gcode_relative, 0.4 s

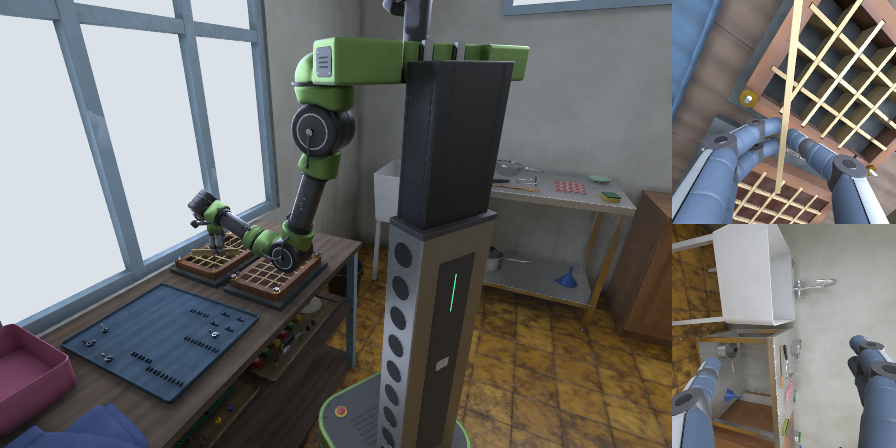R 433 -609 306, 65 -71 -28, 19 -21 96, 126, tips 0 -75 146, 12 74 147, -12 74 147. L 544 421 123, 10 -5 -99, 87 -48 11, 1, tips 0 9 145, 12 -9 147, -12 -9 146. Base. Camera -654 619 721, 79 -46 -40, -51 -86 -1

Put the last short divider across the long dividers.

T2 G91 G1 X91.3 Y-62.4 Z-18.9 A-0.8 B-1.5 C-17.8 S0.0
